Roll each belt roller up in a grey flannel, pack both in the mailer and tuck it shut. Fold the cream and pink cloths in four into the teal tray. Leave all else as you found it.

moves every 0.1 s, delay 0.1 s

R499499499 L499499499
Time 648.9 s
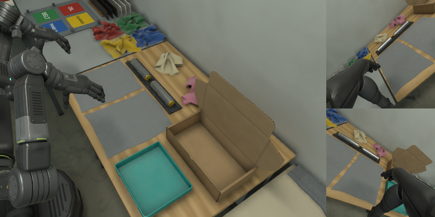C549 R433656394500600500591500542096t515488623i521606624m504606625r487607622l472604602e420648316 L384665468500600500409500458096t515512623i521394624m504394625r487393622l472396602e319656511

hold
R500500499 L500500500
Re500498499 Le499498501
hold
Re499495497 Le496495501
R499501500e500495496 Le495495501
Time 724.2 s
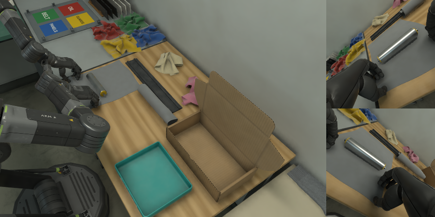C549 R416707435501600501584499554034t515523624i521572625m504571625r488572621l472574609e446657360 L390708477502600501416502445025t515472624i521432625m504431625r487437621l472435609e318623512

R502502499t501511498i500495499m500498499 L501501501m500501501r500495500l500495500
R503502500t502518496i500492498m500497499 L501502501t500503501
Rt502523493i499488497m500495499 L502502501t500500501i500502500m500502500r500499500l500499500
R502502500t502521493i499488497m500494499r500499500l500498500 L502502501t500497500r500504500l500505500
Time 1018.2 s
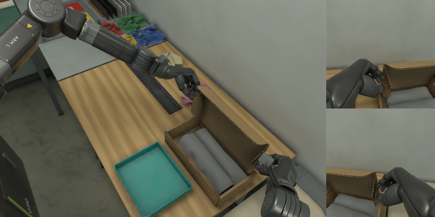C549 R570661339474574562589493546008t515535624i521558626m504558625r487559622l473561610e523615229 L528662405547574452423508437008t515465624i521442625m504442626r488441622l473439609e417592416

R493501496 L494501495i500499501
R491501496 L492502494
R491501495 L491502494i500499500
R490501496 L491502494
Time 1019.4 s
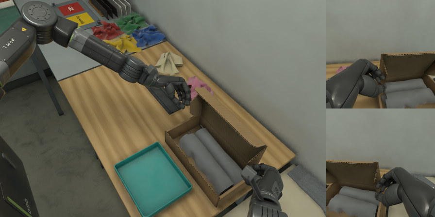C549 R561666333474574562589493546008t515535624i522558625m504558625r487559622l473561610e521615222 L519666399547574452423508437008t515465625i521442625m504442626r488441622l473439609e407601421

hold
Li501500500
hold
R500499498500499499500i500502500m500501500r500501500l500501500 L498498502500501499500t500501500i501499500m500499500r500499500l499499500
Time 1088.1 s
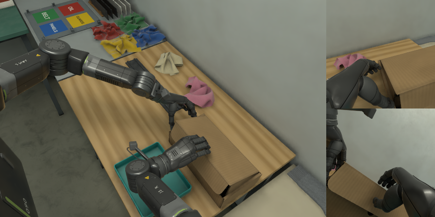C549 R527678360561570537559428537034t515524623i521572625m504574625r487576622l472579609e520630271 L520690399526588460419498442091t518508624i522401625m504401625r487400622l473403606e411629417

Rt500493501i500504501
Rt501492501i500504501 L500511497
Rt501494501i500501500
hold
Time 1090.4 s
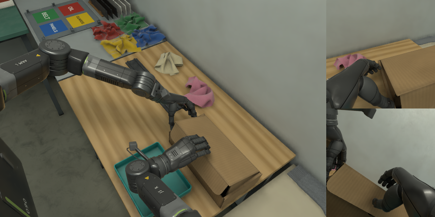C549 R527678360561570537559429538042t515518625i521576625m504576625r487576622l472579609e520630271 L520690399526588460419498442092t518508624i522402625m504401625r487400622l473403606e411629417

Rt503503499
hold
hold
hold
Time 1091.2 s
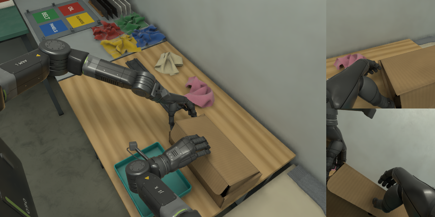C549 R527678360561570537559428537042t515519624i521576625m504576625r487576622l472579609e520630271 L520690399526588460419498442092t518508624i522402625m504401625r487400622l473403606e411629417

hold
hold
Rt502501501
hold
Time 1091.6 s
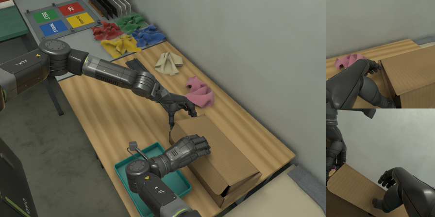C549 R527678360561570537559428537042t515518624i521576625m504576625r487576622l472579609e520630271 L520690399526588460419498442092t518508624i522402625m504401625r487400622l473403606e411629417

hold
Rt502501500
hold
hold
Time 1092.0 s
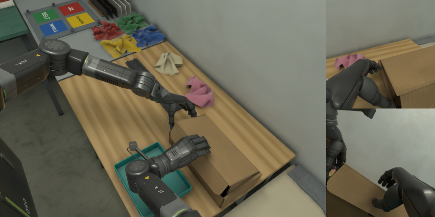C549 R527678360561570538559428537043t515518625i521576625m504576625r487576622l472579609e520630271 L520690399526588460419498442092t518508624i522402625m504401625r487400622l473403606e411629417

hold
Rt502501500
hold
hold
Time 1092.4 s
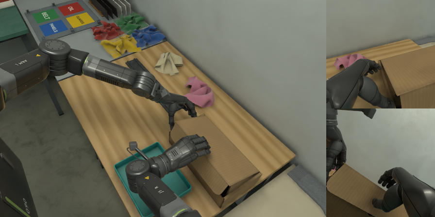C549 R527678360561570538559428537043t515518625i521576625m504576625r487576622l472579609e520630271 L520690399527588460419498442092t518508624i522402625m504401625r487400622l473403606e411629417

hold
hold
hold
Rt502500500
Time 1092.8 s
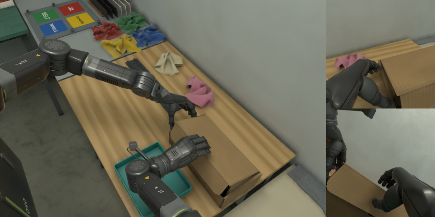C549 R527678360561570538559428537043t515518625i521576625m504576625r487576622l472579609e520630271 L520690399526588460419498442092t518508624i522402625m504401625r487400622l473403606e411629417

hold
hold
hold
hold
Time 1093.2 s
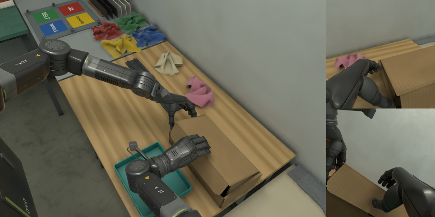C549 R527678360561570538559428537043t515518625i521576625m504576625r487576622l472579609e520630271 L520690399527588460419498442092t518508624i522402625m504401625r487400622l473403606e411629417

hold
hold
hold
hold
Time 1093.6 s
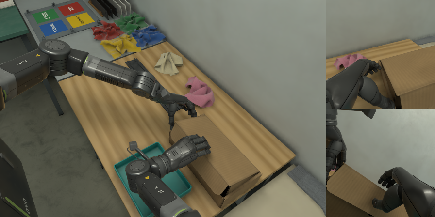C549 R527678360561570538559428537043t515517625i521576625m504576625r487576622l472579609e520630271 L520690399527588460419498442092t518508624i522402625m504401625r487400622l473403606e411629417

hold
hold
hold
Rt501501499
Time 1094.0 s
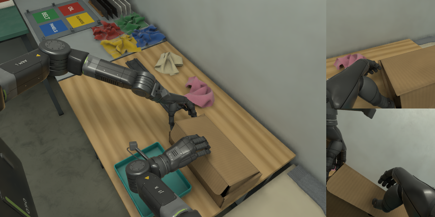C549 R527678360561570538559428537043t515517625i521576625m504576625r487576622l472579609e520630271 L520690399527588460419498442092t518508624i522402625m504401625r487400622l473403606e411629417

hold
hold
hold
hold
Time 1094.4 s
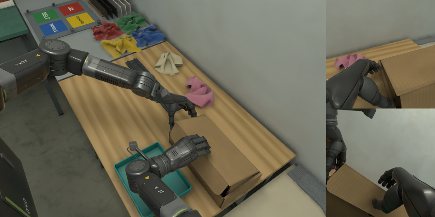C549 R527678360561570538559428537044t515517624i521576625m504576625r487576622l472579609e520630271 L520690399527588460419498442092t518508624i522402625m504401625r487400622l473403606e411629417

hold
Rt502502501
hold
hold
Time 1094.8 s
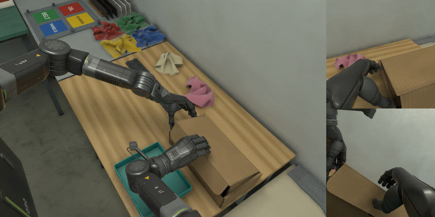C549 R527678360561570538559428537043t515517624i521576625m504576625r487576622l472579609e520630271 L520690399527588460419498442092t518508624i522402625m504401625r487400622l473403606e411629417

hold
hold
hold
hold
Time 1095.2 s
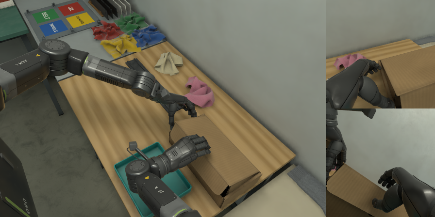C549 R527678360561570538559428537043t515518624i521576625m504576625r487576622l472579609e520630271 L520690399526588460419498442092t518508624i522402625m504401625r487400622l473403606e411629417

hold
hold
hold
hold
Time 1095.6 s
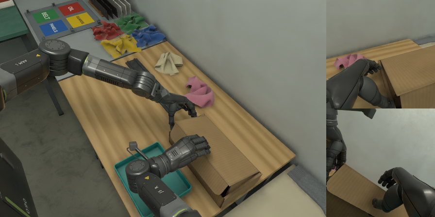C549 R527678360561570538559428537043t515517625i521576625m504576625r487576622l472579609e520630271 L520690399526588460419498442092t518508624i522402625m504401625r487400622l473403606e411629417

Rt501502500
hold
R502500500500500501500
R503500500498500504500
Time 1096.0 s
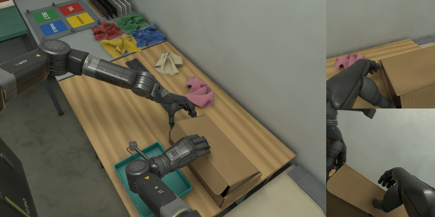C549 R527678360561570537559429537043t515518624i521576625m504576625r487576622l472579609e521630271 L520690399527588460419498442092t518508624i522402625m504401625r487400622l473403606e411629417

R504500501496500507500
R505499501495500509500e504489497
R506499501495499509500
R506499501495499508500
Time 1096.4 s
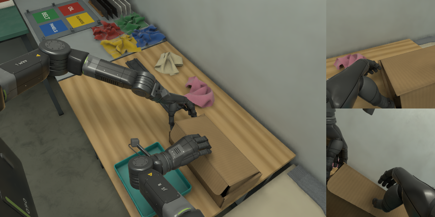C549 R528679360553578533566438542043t515518625i521576625m504576625r487576622l472579609e522626269 L520690399527588460419498442092t518508624i522402625m504401625r487400622l473403606e411629417

R505499501496500507500t501502500
R505498500497500506500
R505497501497500505500
R504496501497500505500
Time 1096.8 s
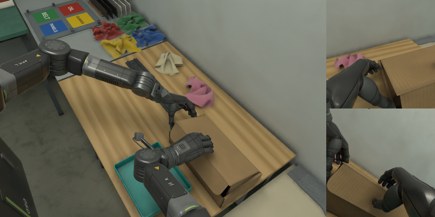C549 R529678361544585529572447546043t516517625i521576625m504576625r487576622l472579609e523624268 L520690399526588460419498442092t518508624i522401625m504401625r487400622l473403606e411629417

R504496501498500504500
R504497500498500503500
R503499500t500503499
R503499500
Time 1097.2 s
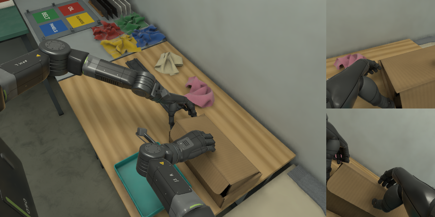C549 R529677361539588526574453548044t516517625i521576625m504576625r487576622l472579609e523622268 L520690399526588460419498442092t518508624i522401625m504401625r487400622l473403606e411629417

hold
Rt499503500
hold
Rt499504500
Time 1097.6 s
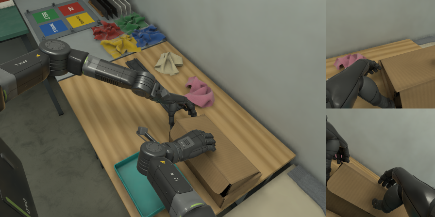C549 R529677361539588525574453548044t515517624i521576625m504576625r487576622l472579609e523622268 L520690399527588460419498442092t518508624i522401625m504401625r487400622l473403606e411629417

hold
hold
hold
hold
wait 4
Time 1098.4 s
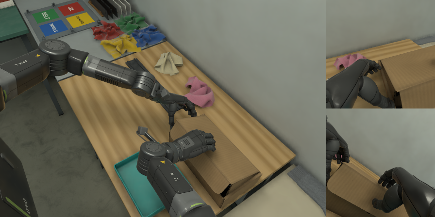C549 R529677361539588525574453548043t515517624i521576625m504576625r487576622l472579609e523622268 L520690399527588460419498442092t518508624i522401625m504401625r487400622l473403606e411629417

hold
Rt499504500
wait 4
Rt500504500
hold
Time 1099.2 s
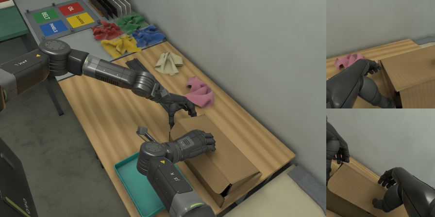C549 R529677361539588526574453548043t515518625i521576625m504576625r487576622l472579609e523622268 L520690399527588460419498442092t518508624i522401625m504401625r487400622l473403606e411629417

hold
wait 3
Rt500503499
hold
hold
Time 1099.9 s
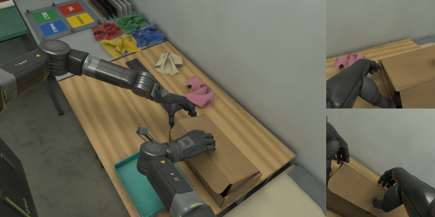C549 R529677361539588525574453548042t515518624i521576625m504576625r487576622l472579609e523622268 L520690399527588460419498442092t519508624i522401625m504401625r487400622l473403606e411629417

hold
Rt500502500
hold
hold
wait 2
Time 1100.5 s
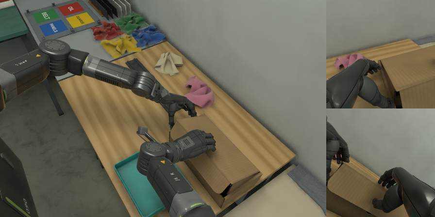C549 R529677361539588526574453548043t515518624i521576625m504576625r487576622l472579609e523622268 L520690399527588460419498442092t519508624i522401625m504401625r487400622l473403606e411629417

hold
hold
hold
hold
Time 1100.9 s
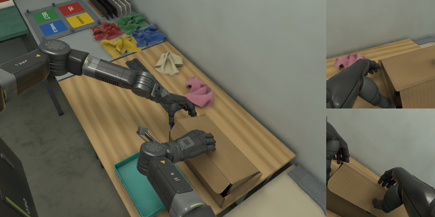C549 R529677361539588526574453548043t515518624i521576625m504576625r487576622l472579609e523622268 L520690399527588460419498442092t519508624i522401625m504401625r487400622l473403606e411629417

hold
hold
hold
hold
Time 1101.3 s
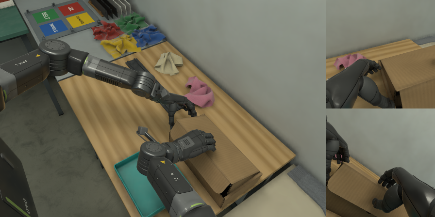C549 R529677361539588526574453548043t515518624i521576625m504576625r487576622l472579609e523622268 L520690399527588460419498442092t519508624i522401625m504401625r487400622l473403606e411629417

hold
Rt500502501
hold
hold
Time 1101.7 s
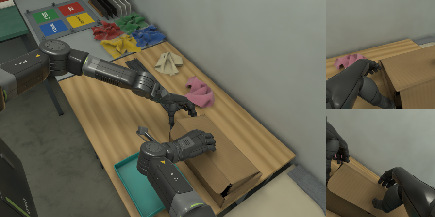C549 R529677361539588526574453548043t515517625i521576625m504576625r487576622l472579609e523622268 L520690399527588460419498442092t519508624i522401625m504401625r487400622l473403606e411629417

hold
hold
hold
Rt500503499
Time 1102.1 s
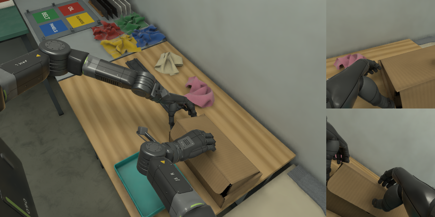C549 R529677361539588526574453548043t515517625i521576625m504576625r487576622l472579609e523622268 L520690399527588460419498442092t519508624i522401625m504401625r487400622l473403606e411629417

hold
hold
hold
hold
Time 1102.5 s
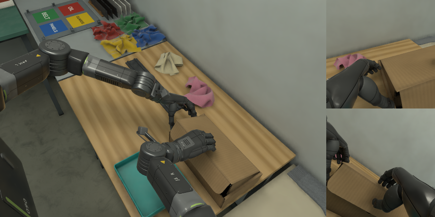C549 R529677361539588525574453548043t515518624i521576625m504576625r487576622l472579609e523622268 L520690399527588460419498442092t519508624i522401625m504401625r487400622l473403606e411629417

hold
hold
hold
hold
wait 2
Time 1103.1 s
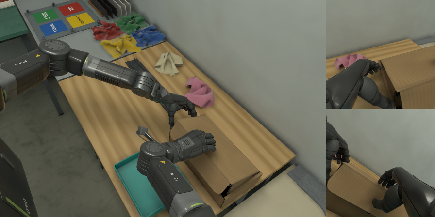C549 R529677361539588525574453548043t515518624i521576625m504576625r487576622l472579609e523622268 L520690399527588460419498442092t519508624i522401625m504401625r487400622l473403606e411629417

Rt501503499
hold
hold
Rt500503500
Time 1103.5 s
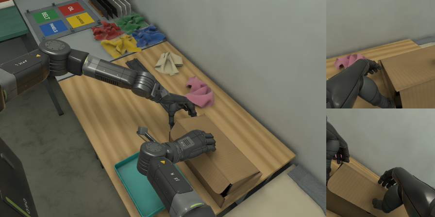C549 R529677361539588525574453548043t515518624i521576625m504576625r487576622l472579609e523622268 L520690399527588460419498442092t519508624i522401625m504401625r487400622l473403606e411629417

hold
hold
hold
hold
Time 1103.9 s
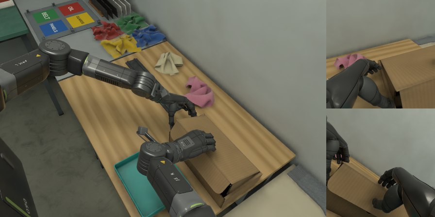C549 R529677361539588525574453548043t515518624i521576625m504576625r487576622l472579609e523622268 L520690399527588460419498442092t519508624i522401625m504401625r487400622l473403606e411629417

hold
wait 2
Rt500503500
Rt500503501
hold
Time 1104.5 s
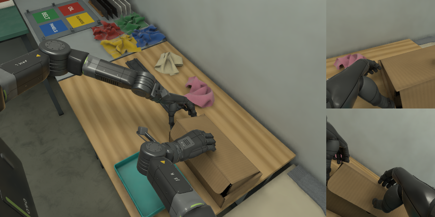C549 R529677361539588525574453548043t515518625i521576625m504576625r487576622l472579609e523622268 L520690399527588460419498442092t519508624i522401625m504401625r487400622l473403606e411629417

hold
R503501500501501499500
R504501500501501498500
R505501501501501498500
R505500501502500497500t500503499
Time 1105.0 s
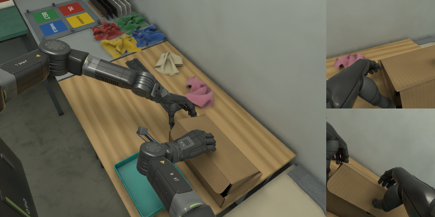C549 R530677361541588526574452547044t515517625i521576625m504576625r487576622l472579609e523622268 L520690399527588460419498442092t519508624i522401625m504401625r487400622l473403606e411629417

R505500501502500497500e500499501
R505501501502500497500
R505501501502500497500t500505499
R505501501502500496500
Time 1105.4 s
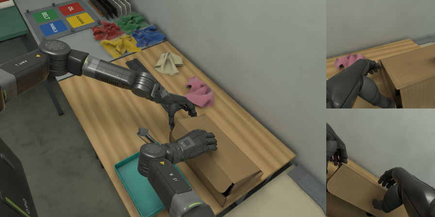C549 R531677362544585528572448546044t514516624i521576625m504576625r487576622l472579609e523622269 L520691399527588460419499442092t519508624i522400625m504401625r487400622l473403606e411630417

R505501501503501496500t502505499
R504502502503500497500t503505500
R503502502502500497500 L500510498
Li498503501m500499500
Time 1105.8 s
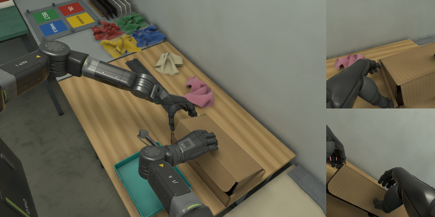C549 R532677362548583530570444544042t513519624i521576625m504576625r487576622l472579609e522624269 L520691399529588462419501442091t515506624i523398624m504401625r487400622l473403606e411631417

Rt505503500 Li497504501
R502500501501500499500t505502500 L499510497
Li496506501
Rt505501500 Li496506502
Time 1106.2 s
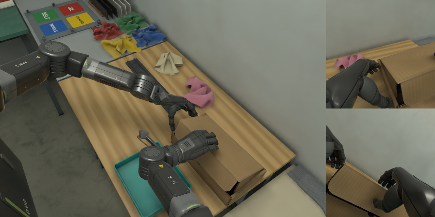C549 R532677362549582531569443544042t514519624i521576625m504576625r487576622l472579609e522624269 L520692399529588462419502442092t515506624i523397624m504401625r487400622l473403606e411631417

R501500500500500500500t505501500 L499510498i496507502
L499511498i496508502
hold
Li496508501
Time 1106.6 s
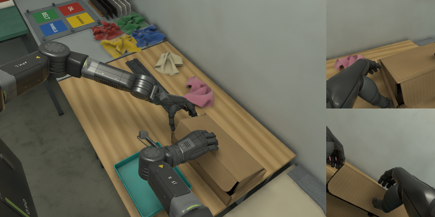C549 R532677362548582530569443544042t515518624i521576625m504576625r487576622l472579609e522624269 L520691399530588462419503442091t515506624i522398625m504401625r487400622l473403606e411631417

Rt504501501 Li496509501
hold
hold
L498512497i495510502
Rt503502500
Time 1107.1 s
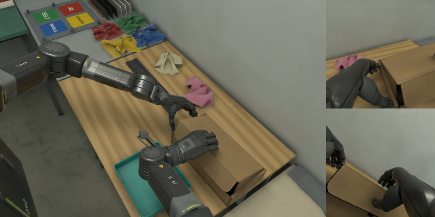C549 R532677362548582530569443544043t516518625i521576625m504576625r487576622l472579609e522624269 L520691399530588462419503442091t515506624i522399625m504401625r487400622l472402606e411631417

Li495510502
Li496511502
Li496511502
Rt502502499
Li496512502
hold
